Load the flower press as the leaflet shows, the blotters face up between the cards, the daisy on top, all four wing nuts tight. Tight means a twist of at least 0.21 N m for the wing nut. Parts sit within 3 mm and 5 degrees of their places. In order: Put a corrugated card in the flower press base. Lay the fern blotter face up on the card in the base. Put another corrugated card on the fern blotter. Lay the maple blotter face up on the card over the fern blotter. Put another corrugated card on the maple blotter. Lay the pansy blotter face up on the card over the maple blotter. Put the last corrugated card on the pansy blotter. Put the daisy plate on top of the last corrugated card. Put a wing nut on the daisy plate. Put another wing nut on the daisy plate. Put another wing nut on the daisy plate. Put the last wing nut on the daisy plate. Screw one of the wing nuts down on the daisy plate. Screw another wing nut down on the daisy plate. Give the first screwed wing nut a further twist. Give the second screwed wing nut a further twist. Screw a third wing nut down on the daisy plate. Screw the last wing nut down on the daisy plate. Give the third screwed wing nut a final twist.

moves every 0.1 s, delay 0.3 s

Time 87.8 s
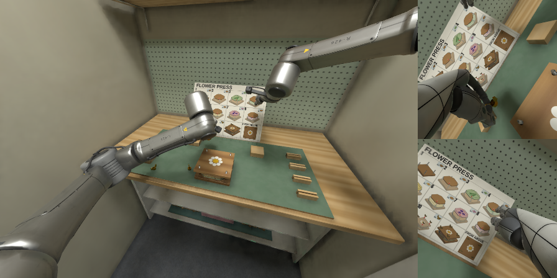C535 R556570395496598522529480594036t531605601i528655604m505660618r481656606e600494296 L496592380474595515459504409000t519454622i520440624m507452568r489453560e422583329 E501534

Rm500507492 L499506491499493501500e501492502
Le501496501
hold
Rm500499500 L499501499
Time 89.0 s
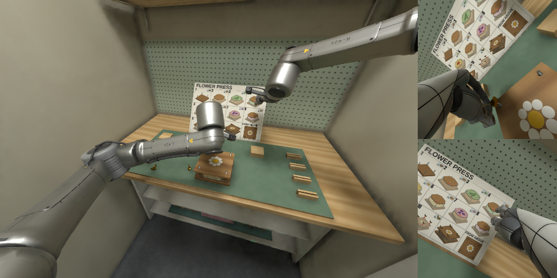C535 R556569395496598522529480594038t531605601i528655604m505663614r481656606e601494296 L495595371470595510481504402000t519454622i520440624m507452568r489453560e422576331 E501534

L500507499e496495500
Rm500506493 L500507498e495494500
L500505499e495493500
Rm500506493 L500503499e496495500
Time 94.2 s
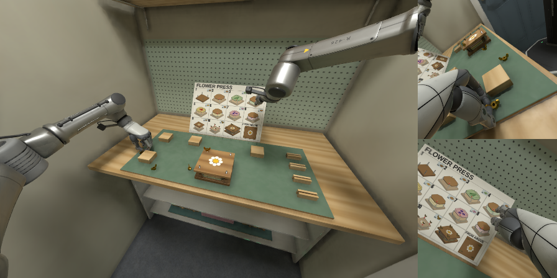C535 R556569395496598522529480594038t531605601i528655604m505662615r481656606e601494296 L421612388499600500402499519000t518457623i520441625m507453580r489456571e379563312 E501534

Lt501492497r500500497
Lt501492497i501508496m500500497r500500497
Lt500492497m500500497r500500497
Lt501492497m500500497r500500497
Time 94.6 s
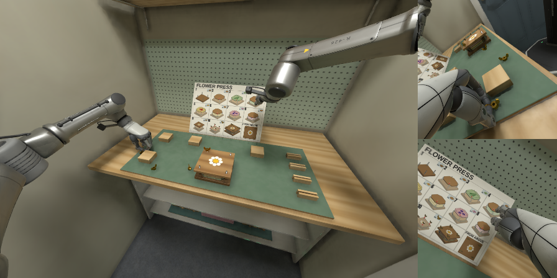C535 R556569395496598522529480594038t531605601i528655604m505662615r481656606e601494296 L420612388499600500402499519000t519456622i521442623m507453576r489456568e379563312 E501534

Lt500492497m500500497r500499497
L500499499
L500496499t501492497m500500497r500499497
L501490499500498500500
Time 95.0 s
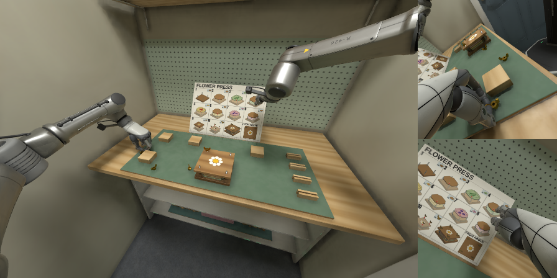C535 R556569395496598522529480594038t531605601i528655604m505662615r481656606e601494296 L420612388499600500402499519000t519456622i519442623m507453573r489456564e379563312 E501534

L506479498500494500500t501492497m500500497r500499498
L512467497500488500500
L520458496500481499500t501492497m500499498r500498499
L528454494501474499500e484476484
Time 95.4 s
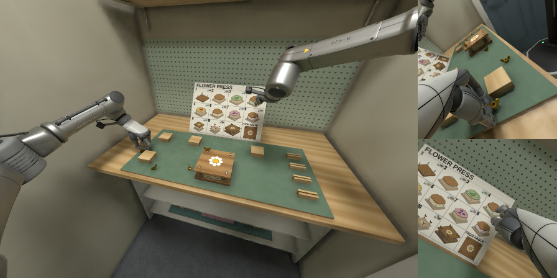C535 R556569395496598522529480594038t531605601i528655604m505662615r481656606e601494295 L421607387499600500401499515000t519456622i519442623m507453570r489455561e378561311 E501534

L536457491501471499500e485474484
L541463488501470499500
L545471486501470499500
L550478484502470499500
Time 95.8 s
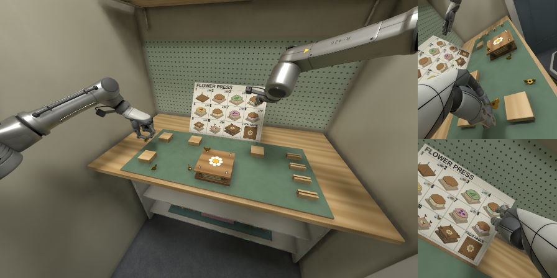C535 R556569395496598522529480594038t531605601i528655604m505662615r481656606e601494296 L433589385499600500402499480000t519456622i519442623m507452568r489453560e371551306 E501534

L554485482502470498500
L556491481502470498500
L558497481502470499500
L560502482501470499500
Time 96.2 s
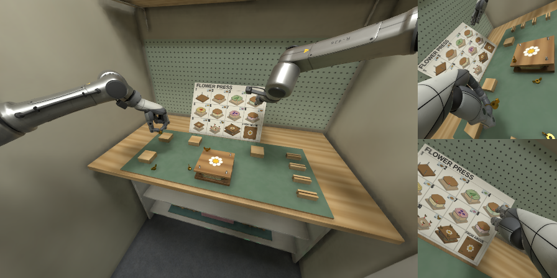C535 R556569395496598522529480594038t531605601i528655604m505662615r481656606e601494296 L454578379499600502421501439000t519456622i519442623m507452568r489453560e371543304 E501534

L562507482501470499500
L562511483502470499500
L561515485502470500500
L560519487501470500500e574500536
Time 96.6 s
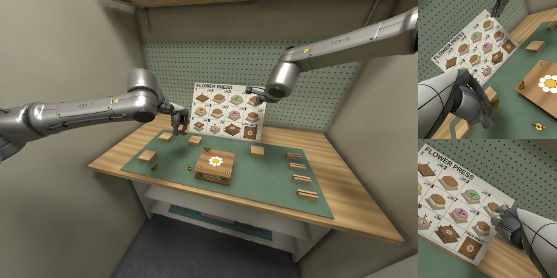C535 R556570395496598522529480594038t531605601i528655604m505662615r481656606e601494296 L479578371500600503456502410000t519456622i519442623m507452568r489453560e385542316 E501534

L559522489501470500500
L556524490501472500500e580501522
L546524492501477500500e568489511
L532521495501483500500e551481503
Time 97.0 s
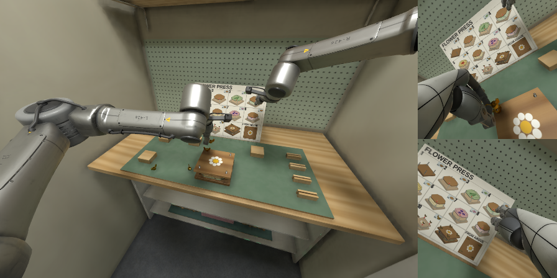C535 R556570395496598522529480594038t531605601i528655604m505662615r481656606e600494296 L505586365499600504500504400000t519456622i519442623m507452568r489453560e416544331 E501534

L517513498501490500500e529490501
L506506499e511499501
L500503499500499500500e502500500
hold
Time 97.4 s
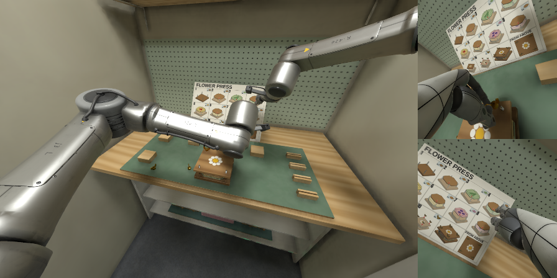C535 R556569395496598522529480594038t531605601i528655604m505662615r481656606e600494296 L520594363498600505526505404000t519456622i519442623m507452568r489453560e438539333 E501534

hold
hold
hold
hold
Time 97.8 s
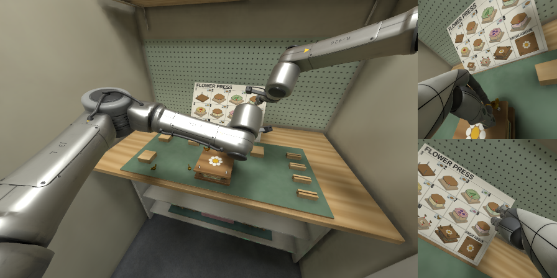C535 R556569395496598522529480594038t531605601i528655604m505662615r481656606e600494296 L520594363498600505527505404000t519456622i519442623m507452568r489453560e439539333 E501534

L499501499
Lt500492497
hold
L499500500
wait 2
L500502499501500501500t500492497
L500504499t500492497
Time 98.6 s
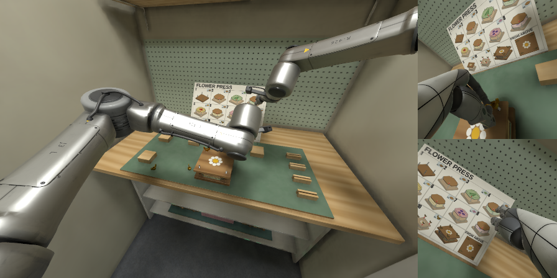C535 R556569395496598522529480594038t531605601i528655604m505662615r481656606e600494296 L520594363498600505527505404000t519456622i519442623m507452568r489453560e439539333 E501534

L500504499501501501500t500492497
L499505499t500492497
L499507499500500501500t500492497
L499508499t500492497
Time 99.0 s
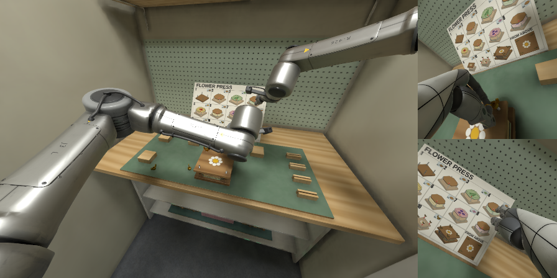C535 R556569395496598522529480594038t531605601i528655604m505662615r481656606e600494296 L520595363497600506526507404000t519456622i519442623m507452568r489453560e439539333 E501534

L500506499t500492497
L500503499t500492497
Lt500492497
Lt500492497
